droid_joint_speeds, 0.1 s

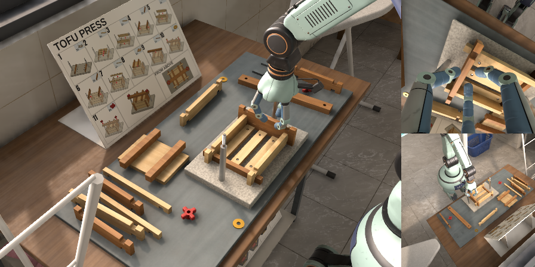R joints 5 0 129 -6 39 -87, 328 -53 101, 3 -9 -100, 6 99 -9, 30, tips 0 -23 147, 19 12 146, -19 12 147. Torso joints 181. Base. Camera -28 767 848, 43 -60 -68, -81 -59 1

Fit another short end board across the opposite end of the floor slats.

[-0.42, 0.28, -0.50, -0.10, 0.36, 1.57, 0.79, 0.000, 0.000, 0.000, 0.000, 0.000, 0.000, 0.000, 0.000, 0.000, 0.000, 0.000, 0.000, 0.00]
